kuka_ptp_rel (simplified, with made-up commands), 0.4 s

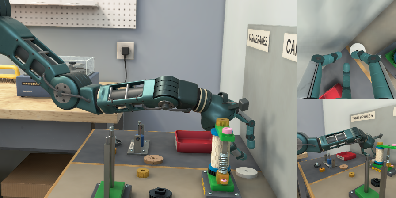R joints 43 48 54 50 -39 124, 663 -420 53, 56 -20 -80, -80 10 -59, 30, tips 0 -23 152, 20 12 152, -20 12 153. Torso joints 596. Camera 105 -1197 365, 36 91 -20, 93 -36 3

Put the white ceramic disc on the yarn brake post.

PTP_REL {A1 0.13, A2 1.11, A3 -5.51, A4 5.49, A5 5.13, A6 -3.82}
